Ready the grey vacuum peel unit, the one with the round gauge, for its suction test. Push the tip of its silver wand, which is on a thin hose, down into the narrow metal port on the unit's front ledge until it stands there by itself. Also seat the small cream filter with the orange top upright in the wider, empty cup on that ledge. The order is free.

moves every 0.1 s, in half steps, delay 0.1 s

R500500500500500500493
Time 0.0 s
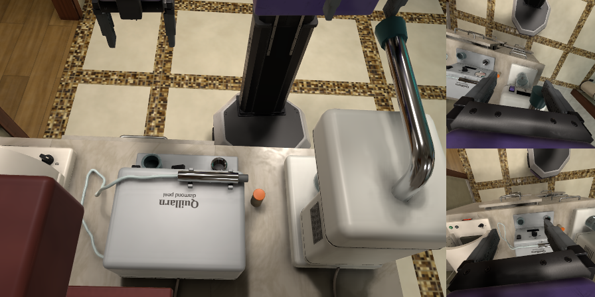C562 R473615361500600500600500507094e445598431 L565597363500600500600500507094e626558418

R502502499501496502500
R506506498499492503491
R513512494500482506500
R518518490499472511493
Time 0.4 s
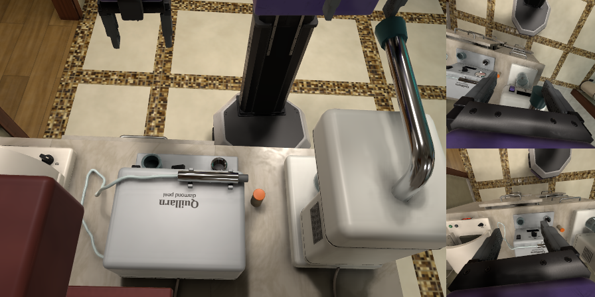C562 R474616361499600500599501511081e445599430 L565597363500600500600500507094e626558418

R523524486499462515500
R529528484499456517493
R530530484499454517500
R530532484499454517493
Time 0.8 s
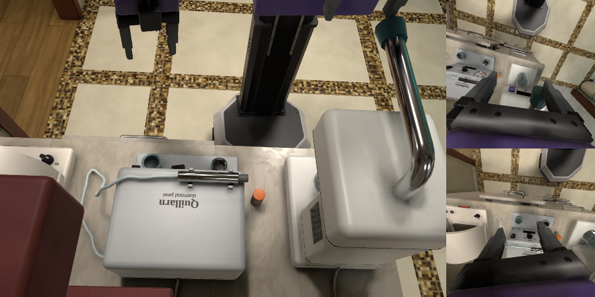C562 R478621358490599498594510532067e446597428 L565597363500600500600500507094e626558418

R530532484497454518500
R530532482497452518493
R530530482497452518500
R530530482499452517493
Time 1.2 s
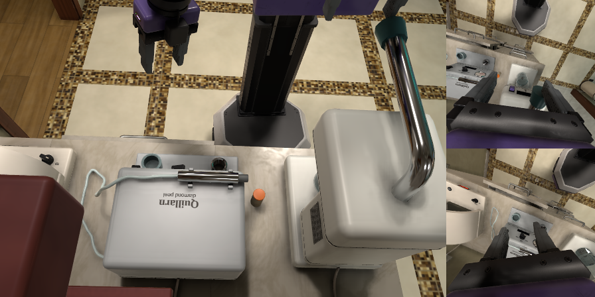C562 R482626356481598493581519556053e447596426 L565597363500600500600500507094e626558418

R530530482499454517500
R530530482499454517497
R532530481497452518500
R532530481497452518500
